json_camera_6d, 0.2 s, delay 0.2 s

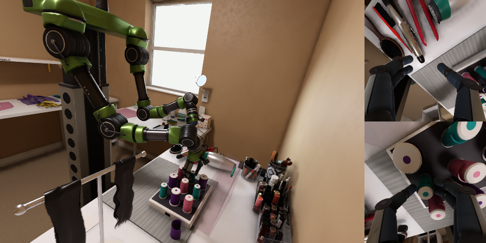R 50 264 815, -13 94 30, -74 11 -66, 34, tips 0 -26 145, 12 25 146, -12 25 147. L 48 97 1029, -12 94 32, 31 34 -88, 49, tips 0 33 145, 12 -32 146, -12 -33 147. Base. Camera 593, 12 -94 -32
{"right": {"position": [0.050, 0.264, 0.815], "rotation": [0.657, 0.310, -0.687, -0.742, 0.110, -0.661], "gripper": 0.034, "thumb": [0.000, -0.026, 0.145], "index": [0.012, 0.025, 0.146], "middle": [-0.012, 0.025, 0.147]}, "left": {"position": [0.048, 0.097, 1.029], "rotation": [0.941, 0.009, 0.338, 0.314, 0.345, -0.885], "gripper": 0.049, "thumb": [0.000, 0.033, 0.145], "index": [0.012, -0.032, 0.146], "middle": [-0.012, -0.033, 0.147]}, "base": [0.000, 0.000, 0.000]}

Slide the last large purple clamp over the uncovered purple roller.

{"right": {"position": [0.045, 0.213, 0.798], "rotation": [0.657, 0.310, -0.687, -0.743, 0.110, -0.661], "gripper": 0.039, "thumb": [0.000, -0.030, 0.145], "index": [0.012, 0.029, 0.146], "middle": [-0.012, 0.030, 0.147]}, "left": {"position": [0.048, 0.097, 1.029], "rotation": [0.941, 0.009, 0.338, 0.314, 0.345, -0.885], "gripper": 0.049, "thumb": [0.000, 0.033, 0.145], "index": [0.012, -0.033, 0.146], "middle": [-0.012, -0.032, 0.147]}, "base": [0.000, 0.000, 0.000]}
